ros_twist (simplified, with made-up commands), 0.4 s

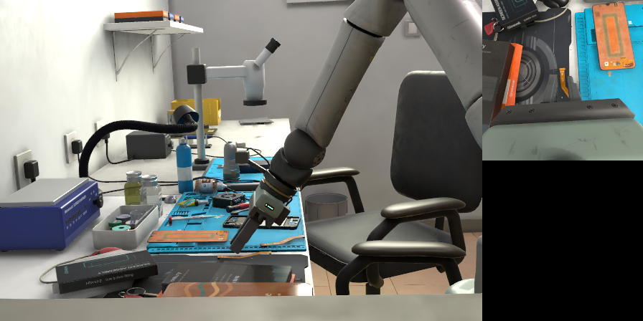R 440 -362 831, 59 2 -81, 4 -100 0, 18. Camera 344 693 1195, 8 -98 -19, -100 -7 -4

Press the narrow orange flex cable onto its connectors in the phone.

twist: {linear: {x: 0.006, y: 0.001, z: -0.029}, angular: {x: 0.00, y: 0.00, z: 0.00}}
gripper: {position: 0.018}
